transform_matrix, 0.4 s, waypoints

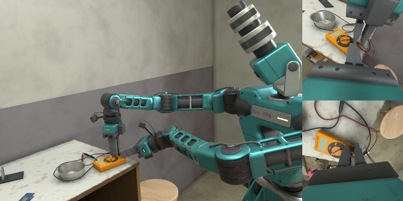R 528 -353 35, 1 0 -100, -58 -81 0, 16. L 502 -307 40, 72 -58 -38, -63 -78 0, 0. Camera 717 588 439, -35 -91 -21, -93 36 -6
right matrix: 0.814 -0.580 0.009 0.528 -0.580 -0.814 -0.003 -0.353 0.009 -0.002 -1.000 0.035; gripper: 0.016
left matrix: 0.298 -0.629 0.718 0.502 -0.239 -0.777 -0.582 -0.307 0.924 0.001 -0.382 0.040; gripper: 0.000

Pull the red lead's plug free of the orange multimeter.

right matrix: 0.814 -0.580 0.001 0.528 -0.580 -0.814 -0.008 -0.353 0.006 0.006 -1.000 0.033; gripper: 0.000
left matrix: 0.320 -0.626 0.712 0.503 -0.254 -0.780 -0.572 -0.306 0.913 0.002 -0.408 0.029
